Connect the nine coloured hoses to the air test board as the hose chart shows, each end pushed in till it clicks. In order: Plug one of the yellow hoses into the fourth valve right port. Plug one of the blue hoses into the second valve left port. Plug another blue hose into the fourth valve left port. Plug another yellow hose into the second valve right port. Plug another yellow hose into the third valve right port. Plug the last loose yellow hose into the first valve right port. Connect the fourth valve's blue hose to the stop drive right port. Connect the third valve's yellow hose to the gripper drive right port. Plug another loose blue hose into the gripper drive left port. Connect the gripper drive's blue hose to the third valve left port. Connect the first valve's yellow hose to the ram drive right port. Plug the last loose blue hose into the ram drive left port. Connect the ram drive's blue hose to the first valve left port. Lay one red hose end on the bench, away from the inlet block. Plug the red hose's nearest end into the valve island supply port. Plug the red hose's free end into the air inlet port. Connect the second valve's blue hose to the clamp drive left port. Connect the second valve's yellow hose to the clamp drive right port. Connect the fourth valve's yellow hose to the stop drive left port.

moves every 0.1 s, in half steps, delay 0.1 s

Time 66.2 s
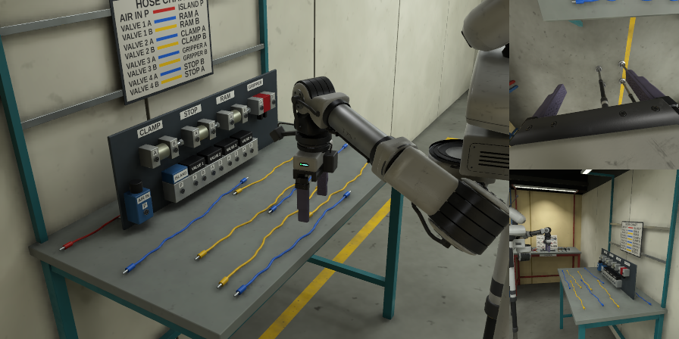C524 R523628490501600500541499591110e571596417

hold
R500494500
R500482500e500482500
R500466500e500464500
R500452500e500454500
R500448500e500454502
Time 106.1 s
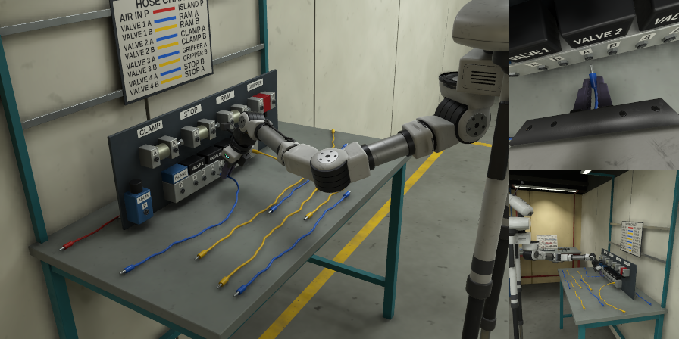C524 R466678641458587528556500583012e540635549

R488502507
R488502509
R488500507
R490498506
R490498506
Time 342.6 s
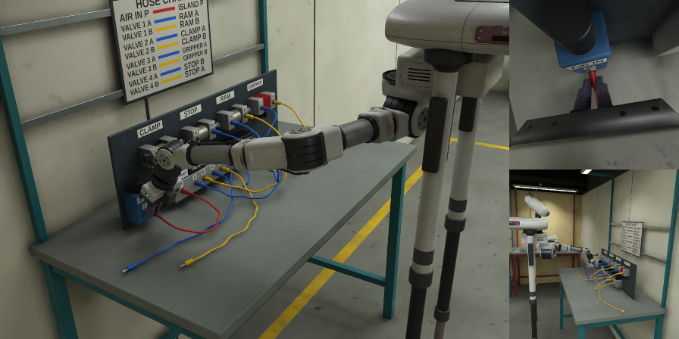C524 R417677580460587528557500582012e521611526

R500500500
R502500499
hold
hold
R502498500500502500514
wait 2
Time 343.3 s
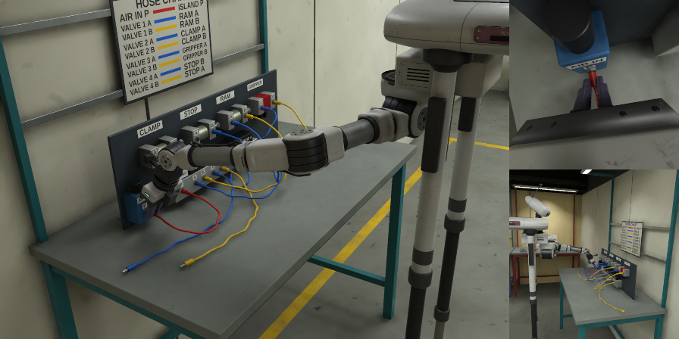C524 R417678580459586529558500582012e522612524

hold
hold
hold
R502500499500498500500
R506490493500494500500
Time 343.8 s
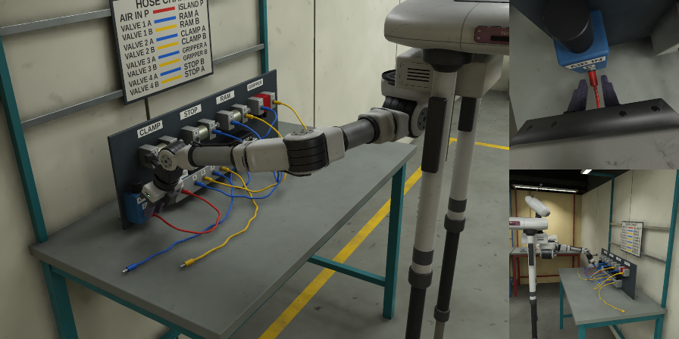C524 R417677580459586529557500582026e522612524

R508478483500490500500e511472488
R508472473500478500500
R508474465500468500500
R503480460500462500500
R499488452500460498500
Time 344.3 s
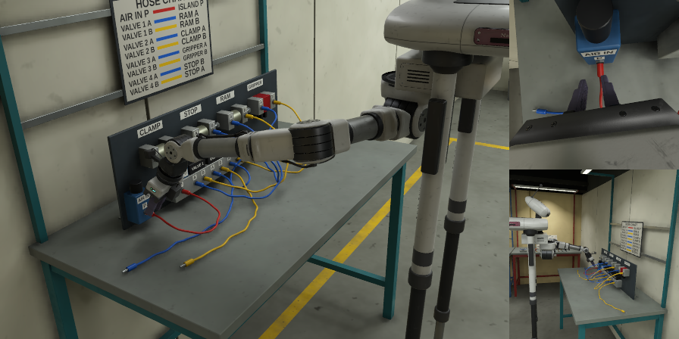C524 R419671573453586519538500593026e526603521

R495494452500462498500
R493498451500462500500e501472502
R493504451500460500500e499478504
R491504453498460500500e496486507
R491510453498462500500e491494510
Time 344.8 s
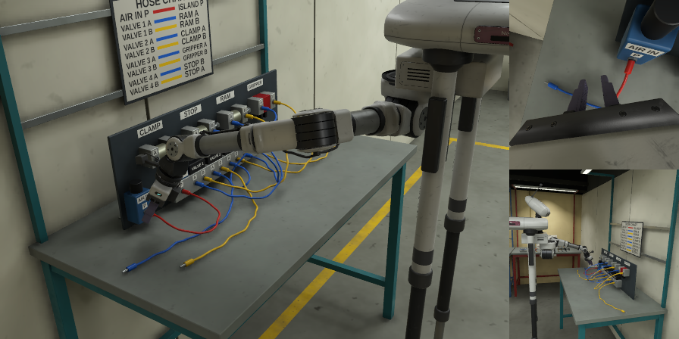C524 R417671560450587502503500600026e526598521

R488510454500462500500e491492512
R489512452500460500500e489498514
R489512452498460500500
R488514454498460500500
R488514456500462500500
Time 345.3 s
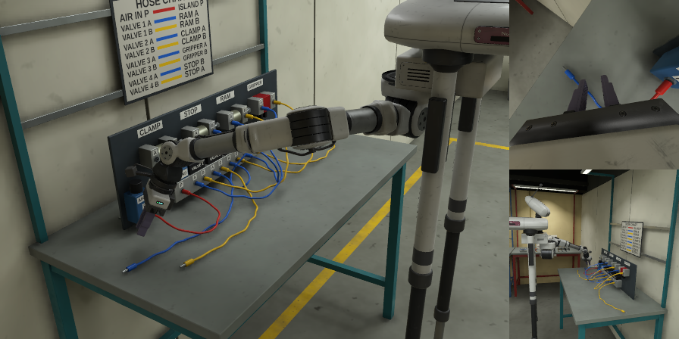C524 R414674547453587484467500594026e523598525

R490518456500462500500
R490520456500460500500e480512524
R490520456498460500500
R491522461498462500500
R493524468500472500500
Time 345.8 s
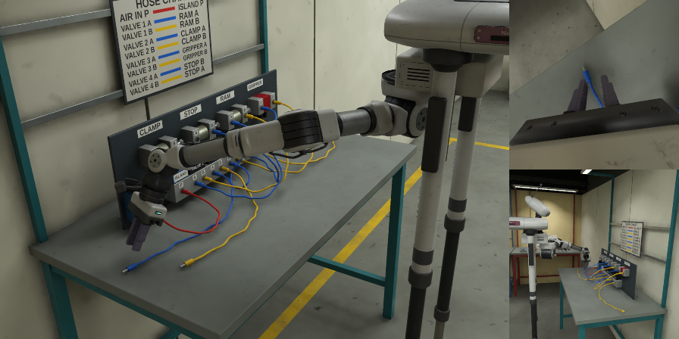C524 R412679536462587468436500577026e518603531

R494520474500482500500
R497512485500490500500
R499504494
hold
hold
hold
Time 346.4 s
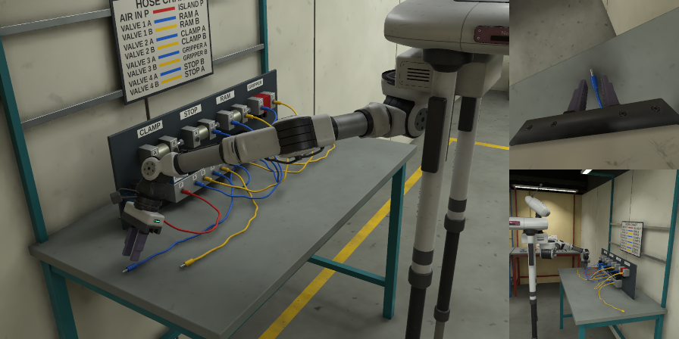C524 R411682532465587465430500571026e516606533

R500510498500498500500
R500522498500494500500
R502530499500494500500
R502532499498496500500
R500526498
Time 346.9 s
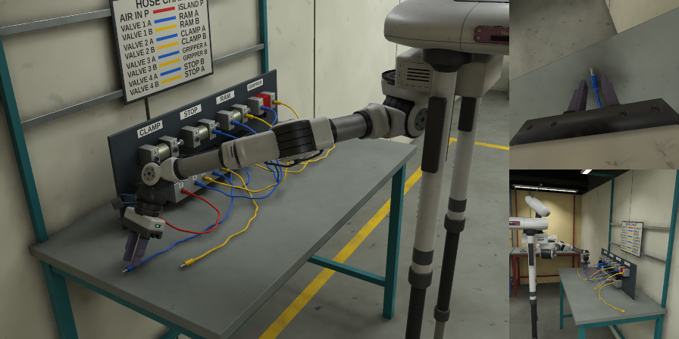C524 R411687532466587463427500568026e515609534

R500518500500498500500
R500510500
Re500494502
hold
hold
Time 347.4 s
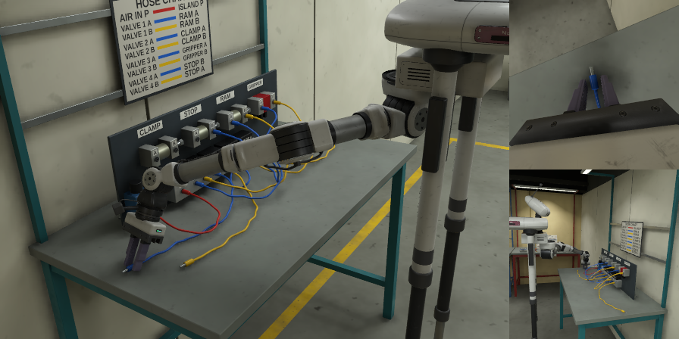C524 R411689532466586463427500568026e515610534

hold
R500506500500500500474
hold
hold
hold
hold
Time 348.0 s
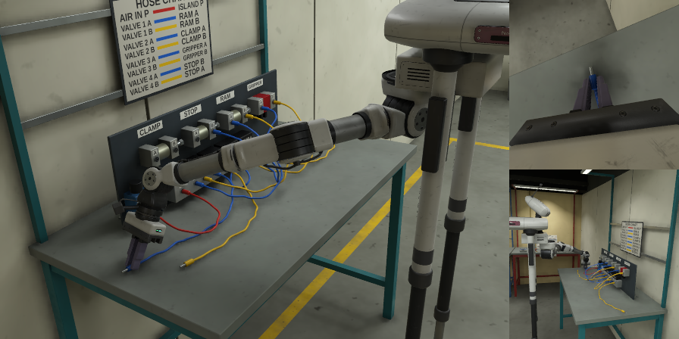C524 R411689532465586463427500568012e515610534

hold
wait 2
R508492508500506498500
R513480522500512498500
R516462535500522500500e518460475
R517456543500532500500e523454473
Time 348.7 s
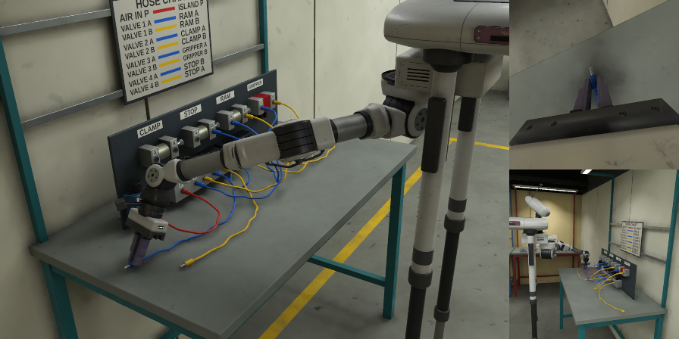C524 R413685536463586466433500574012e517606531

R520456546500538500500e528452470
R520458548500538500500
R520456548502538500500
R519458550502538499500
R520458548500538500500
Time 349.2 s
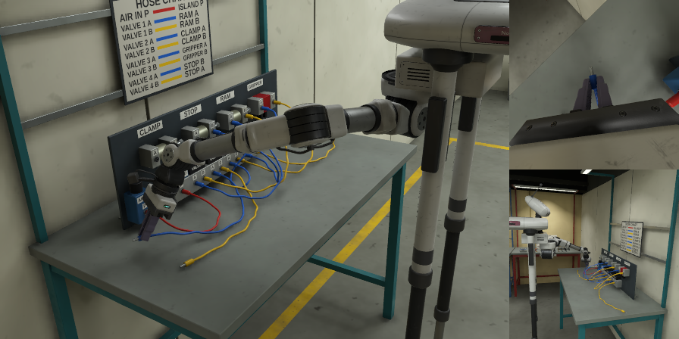C524 R418674549453586481462500593012e524595524

R520458548500538500500
R520458548500538500500e520474486
R519458550500538500500e519474488
R519458552502538500500e517482488
R519458550502538499500e517486488
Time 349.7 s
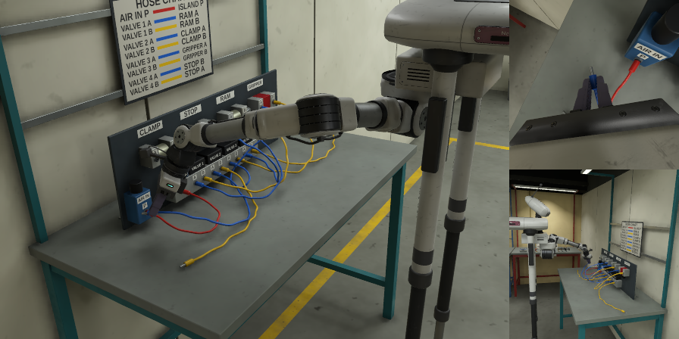C524 R424663562449586498496500600012e530589520

R519460550500538498500
R519460550500538500500
R517460551500536500500
R517460551500536500500
R517460551500538500500
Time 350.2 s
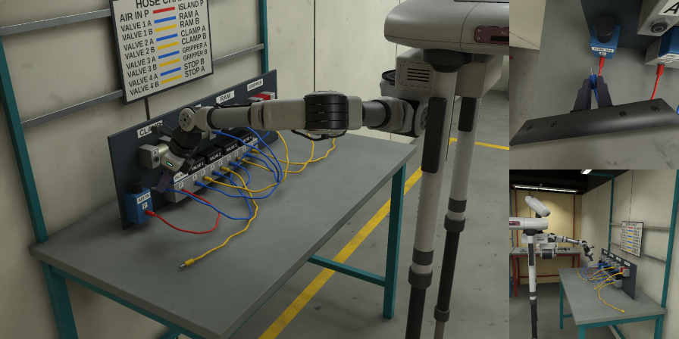C524 R428652575452586515530500595012e532588518

R517462551500538500500e500500500
R512464552502536500500e493504504
R509468549502534500500e488506509
R501478541500522498500e484506515
R494486534500510500500
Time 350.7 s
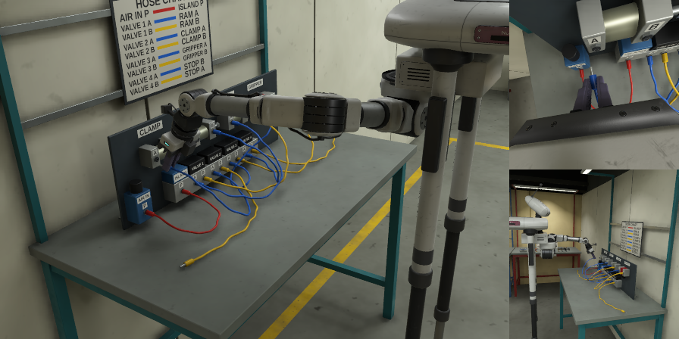C524 R431643588458586529557500582012e530589520

R495494519
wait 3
R500500500
hold
hold
R495500505
R489500510
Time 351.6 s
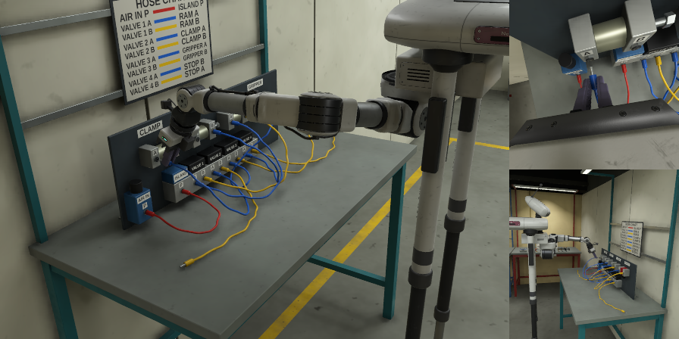C524 R430642591458586529558500582012e528589521

R488500509
R488500507
R490500508
R492500506
R493500503
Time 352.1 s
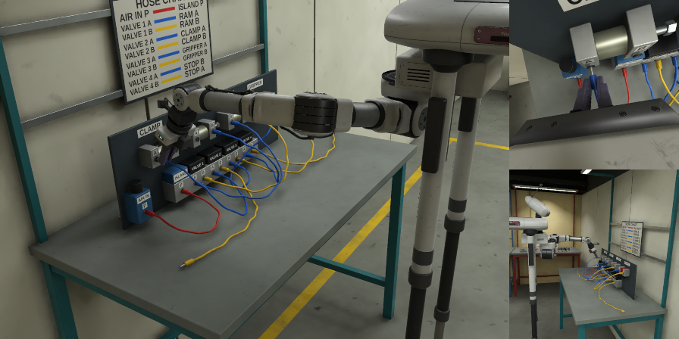C524 R428642593459586529558500582012e526590524

hold
R496500501
hold
hold
R488500507
R478500513
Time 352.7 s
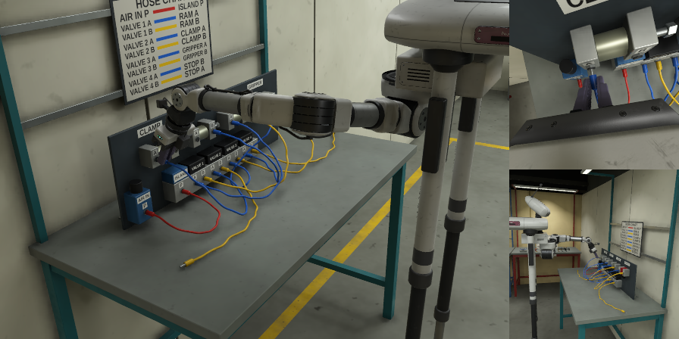C524 R427642594459586529558500582012e525590524

R475500517
R475500517
R478500515e488498516
R483500510
R488500507
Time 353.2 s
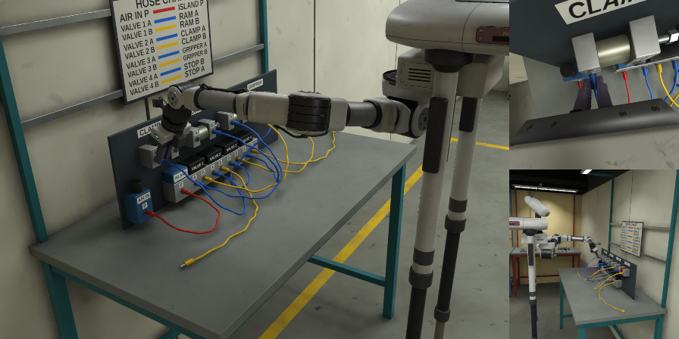C524 R425642595460587528558500582012e523590527

R493500504
R496500501
R500500500
hold
hold
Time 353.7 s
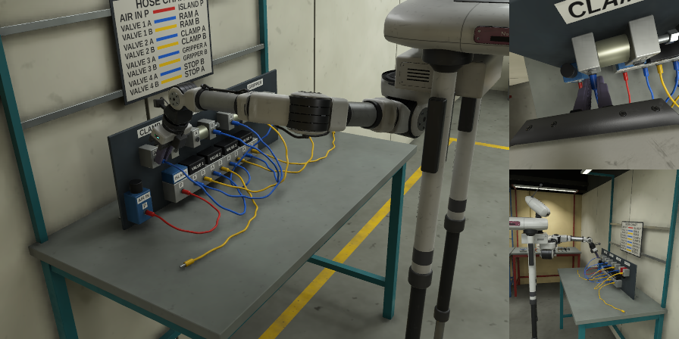C524 R425642595459586529558500582012e524590526

R502500499
hold
hold
R503500497500500498514
hold
hold
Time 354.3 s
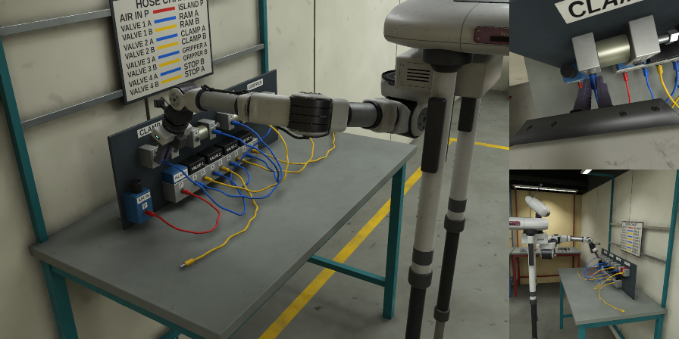C524 R425642595459586530558500582013e524590526

hold
hold
hold
R502498499
R510484492500496500500
R519470482500488500500
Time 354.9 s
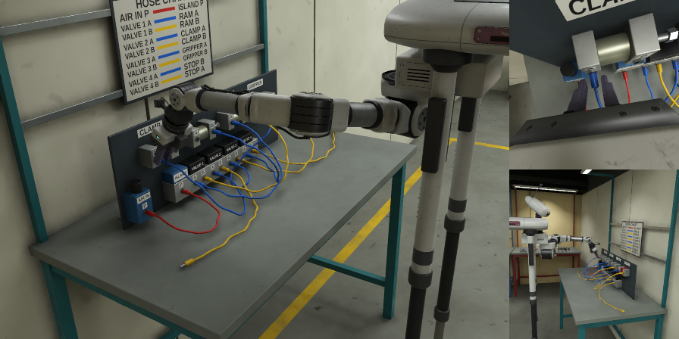C524 R426641594459586529557500582026e525589525

R527464463500476500500e536454480
R534468444500468500500e544460469
R536484433498462500500e547484460
R533504428500462500500e543506457
R528522426500462500500e538518460
